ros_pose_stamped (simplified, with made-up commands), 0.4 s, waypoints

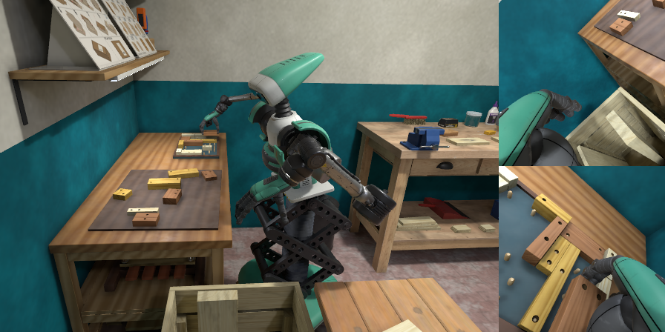R 289 -753 72, -1 1 -100, 99 -13 -1, 78, tips 15 1 125, 24 93 125, 6 93 126, -10 43 56, -22 42 51. L 294 494 200, 1 0 -100, -95 31 -2, 96, tips 15 12 123, 21 -106 124, 4 -106 125, -13 -107 122, -28 -104 102. Base. Camera 506 1199 649, -22 -90 -38, -97 23 3
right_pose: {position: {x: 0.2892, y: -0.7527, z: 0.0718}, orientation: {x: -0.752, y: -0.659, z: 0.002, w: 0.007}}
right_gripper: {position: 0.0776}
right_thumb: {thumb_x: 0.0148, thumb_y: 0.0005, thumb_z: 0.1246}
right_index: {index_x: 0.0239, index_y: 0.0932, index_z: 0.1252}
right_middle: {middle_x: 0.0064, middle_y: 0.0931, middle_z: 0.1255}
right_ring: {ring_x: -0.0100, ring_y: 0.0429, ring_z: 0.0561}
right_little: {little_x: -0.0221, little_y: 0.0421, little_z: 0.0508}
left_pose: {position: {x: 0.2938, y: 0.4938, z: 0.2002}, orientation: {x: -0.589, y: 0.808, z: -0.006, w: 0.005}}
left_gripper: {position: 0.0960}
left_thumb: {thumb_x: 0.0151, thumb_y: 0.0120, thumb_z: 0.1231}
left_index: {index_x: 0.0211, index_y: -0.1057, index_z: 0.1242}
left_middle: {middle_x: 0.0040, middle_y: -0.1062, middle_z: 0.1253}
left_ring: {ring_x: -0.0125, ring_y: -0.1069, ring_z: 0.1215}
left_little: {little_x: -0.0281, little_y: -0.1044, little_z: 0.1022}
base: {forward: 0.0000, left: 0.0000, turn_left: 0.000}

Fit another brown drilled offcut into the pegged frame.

right_pose: {position: {x: 0.2909, y: -0.7499, z: 0.0640}, orientation: {x: -0.755, y: -0.656, z: -0.002, w: 0.004}}
right_gripper: {position: 0.0629}
right_thumb: {thumb_x: 0.0158, thumb_y: 0.0189, thumb_z: 0.1255}
right_index: {index_x: 0.0227, index_y: 0.0841, index_z: 0.1265}
right_middle: {middle_x: 0.0062, middle_y: 0.0827, middle_z: 0.1251}
right_ring: {ring_x: -0.0102, ring_y: 0.0427, ring_z: 0.0561}
right_little: {little_x: -0.0217, little_y: 0.0422, little_z: 0.0506}
left_pose: {position: {x: 0.2940, y: 0.4939, z: 0.2001}, orientation: {x: -0.589, y: 0.808, z: -0.006, w: 0.005}}
base: {forward: 0.0000, left: 0.0002, turn_left: 0.000}
